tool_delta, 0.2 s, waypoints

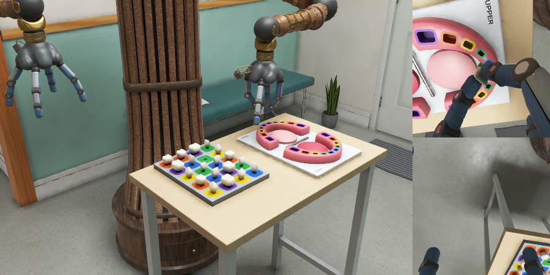R -504 457 1247, 0 100 0, 99 0 13, 195, tips 0 -110 179, 109 0 179, 0 109 179, -109 0 179. L 192 571 1423, 0 100 0, -96 0 28, 6, tips 0 13 178, 119 0 176, 0 -13 178, -119 0 176. Base. Camera 689, -1 43 90, 100 2 0

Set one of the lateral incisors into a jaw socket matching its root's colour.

R500500500500500500500 L500500515500499501494t500490495i500500500m500514492r500500500 B500500500
